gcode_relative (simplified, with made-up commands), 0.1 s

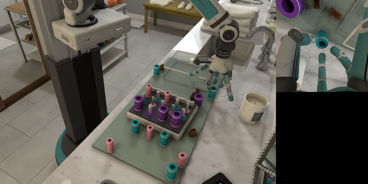R 636 286 87, 0 0 -100, 16 99 0, 39, tips 0 -27 146, 109 -35 133, 16 22 146, -16 22 147, -113 -37 129. Base. Camera 970 -501 672, -57 54 -62, 69 73 0

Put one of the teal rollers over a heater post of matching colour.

G91 G1 X0.3 Y0.2 Z-8.5 A0.0 B0.0 C0.5 S39.0
